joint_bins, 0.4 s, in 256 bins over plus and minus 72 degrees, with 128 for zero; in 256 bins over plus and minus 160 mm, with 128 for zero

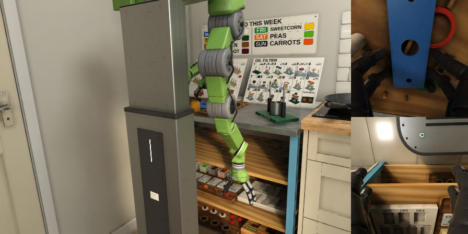R joints -7 -39 42 42 14 -53 -68, 211 -181 514, 0 0 -100, 0 100 0, 126, tips 18 -74 147, 18 74 147, -18 74 147, -18 -74 147. L joints -3 -9 71 44 42 -134 -16, 524 207 886, 0 13 -99, -40 91 12, 68, tips 19 42 146, 18 -41 146, -18 -41 147, -18 42 146. Torso joints 716. Base. Camera -904 -747 1247, 74 62 -25, 63 -77 -6

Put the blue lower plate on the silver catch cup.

128 128 128 128 128 128 128 255 128 128 128 128 128 128 128 128 128 128 128 128 128 128 128 128 128 128 128 93 128 118 128 128 138 128 128 138 128 128 119 128 128 128 128 128
